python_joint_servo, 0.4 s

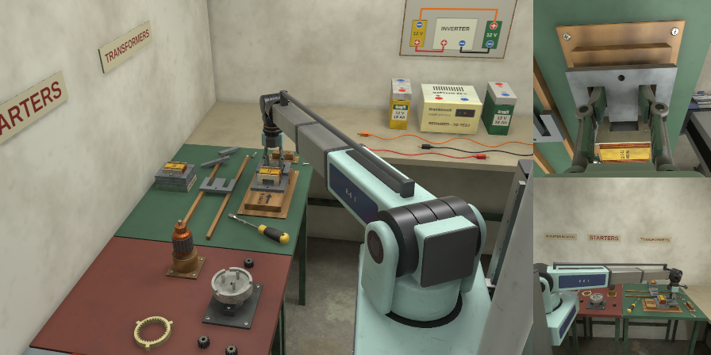R joints 62 84 196 219 0 -84 28, 459 -766 65, 0 0 -100, -100 0 0, 38. Torso joints 701. Base. Camera 167 666 890, 19 -84 -51, -98 -20 -3
arm.servo_j([1.080, 1.458, 0.196, 0.219, -0.002, -1.463, 0.495])
arm.gripper.move(0.038)
torso.move(0.701)
base.move(0.000, 0.000, 0.000)

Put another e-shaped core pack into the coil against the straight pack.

arm.servo_j([1.080, 1.459, 0.194, 0.217, -0.002, -1.464, 0.495])
arm.gripper.move(0.028)
